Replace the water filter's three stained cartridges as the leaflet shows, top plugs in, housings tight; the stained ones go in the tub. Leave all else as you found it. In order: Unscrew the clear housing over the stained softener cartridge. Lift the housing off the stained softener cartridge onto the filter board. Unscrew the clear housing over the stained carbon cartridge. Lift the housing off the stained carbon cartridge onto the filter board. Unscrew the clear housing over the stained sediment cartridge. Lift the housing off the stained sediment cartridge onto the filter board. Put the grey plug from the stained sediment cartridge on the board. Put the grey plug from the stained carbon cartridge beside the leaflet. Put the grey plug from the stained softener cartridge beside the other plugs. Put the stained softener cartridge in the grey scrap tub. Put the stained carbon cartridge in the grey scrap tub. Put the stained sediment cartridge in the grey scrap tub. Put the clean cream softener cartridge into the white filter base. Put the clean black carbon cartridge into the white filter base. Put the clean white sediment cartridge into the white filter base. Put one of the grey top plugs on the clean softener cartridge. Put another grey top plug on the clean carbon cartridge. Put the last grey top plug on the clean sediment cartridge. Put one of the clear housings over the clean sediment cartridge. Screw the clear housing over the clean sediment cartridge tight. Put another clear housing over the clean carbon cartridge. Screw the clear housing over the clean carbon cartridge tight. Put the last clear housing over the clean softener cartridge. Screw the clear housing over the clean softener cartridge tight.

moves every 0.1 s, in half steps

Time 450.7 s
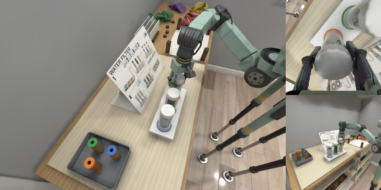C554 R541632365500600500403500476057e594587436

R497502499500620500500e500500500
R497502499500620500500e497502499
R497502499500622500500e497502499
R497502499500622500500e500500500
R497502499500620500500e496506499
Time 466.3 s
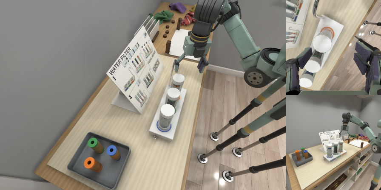C554 R551608366499600500600501506100e600578434

R559484504
R535492502
R515498501
hold
hold
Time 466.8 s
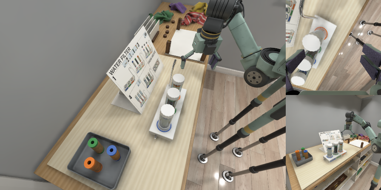C554 R558606366500600500600500506120e605577437

hold
hold
hold
hold
hold
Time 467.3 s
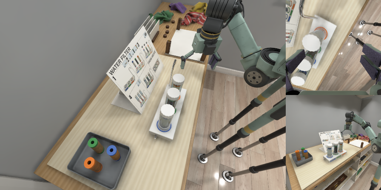C554 R558606366500600500600500506120e605577437

hold
hold
hold
hold
hold
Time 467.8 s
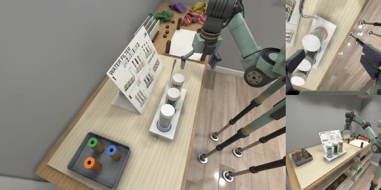C554 R558606366500600500600500506120e605577437

done
